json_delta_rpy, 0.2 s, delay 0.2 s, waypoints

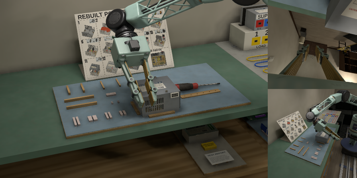R 967 44 147, -30 81 -50, -92 -38 -7, 31. Base. Camera 914 1263 816, 7 -89 -46, -100 -6 -3

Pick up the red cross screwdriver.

{"arm": {"position": {"x": -30.7, "y": -37.3, "z": -3.0}, "rotation": {"roll": -7.6, "pitch": -6.4, "yaw": 12.0}, "grip": 0.26}, "base": {"forward": -0.3, "left": -0.1, "turn_left": 0.0}}
